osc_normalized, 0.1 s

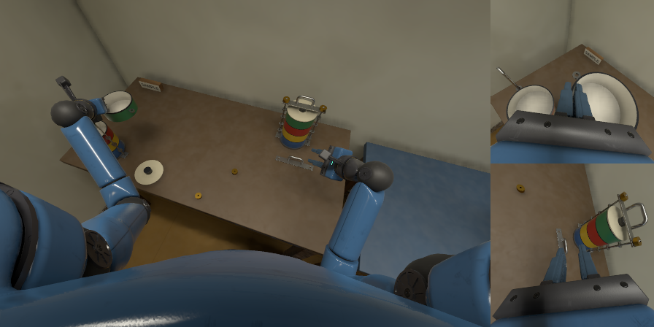R 481 -208 948, 64 39 -66, 76 -22 61, 26. L 615 584 1000, 75 32 -58, 39 -92 0, 8. Base. Camera 97 5 1537, 50 4 -87, 7 -100 0

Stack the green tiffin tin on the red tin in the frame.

[0.000, 0.000, 0.000, 0.000, 0.000, 0.000, 0.44, -0.001, 0.044, 0.033, 0.003, 0.003, 0.015, 0.99, 0.000, 0.000, 0.000]
